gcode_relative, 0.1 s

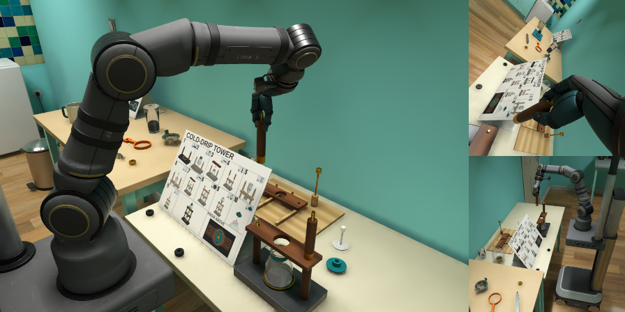R 464 -57 432, -1 2 -100, 32 95 2, 15, tips 13 24 104, 18 53 105, 4 51 104. Base. Camera -71 -561 708, 60 67 -44, 74 -67 -1

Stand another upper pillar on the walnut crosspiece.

G91 G1 X0.1 Y-0.6 Z-0.1 A0.0 B0.0 C0.0 S0.5
M100 (base) -6.9 -3.8 0.0
